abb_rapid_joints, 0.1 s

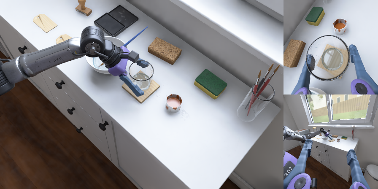R joints 34 32 -11 122 -76 65 -8, 426 -99 1117, 13 99 -7, 92 -15 -36, 100. L joints -2 53 22 94 -112 66 -22, 506 572 861, 68 -13 -72, -19 -98 0, 100. Torso joints 181. Camera 473 62 1638, 3 50 -87, 100 -3 2
T_ROB_R: MoveAbsJ [33.8,31.9,-10.9,121.5,-75.6,65.2,-7.7], vmax, fine, tool0;
T_ROB_R: g_MoveTo 100.0;
T_ROB_L: MoveAbsJ [-1.9,53.1,21.9,93.8,-111.7,66.5,-22.3], vmax, fine, tool0;
T_ROB_L: g_MoveTo 99.8;
Set_torso [181.1];

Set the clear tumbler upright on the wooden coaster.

T_ROB_L: MoveAbsJ [-3.6,53.5,24.0,95.2,-111.0,67.4,-21.9], vmax, fine, tool0;
T_ROB_L: g_MoveTo 100.0;
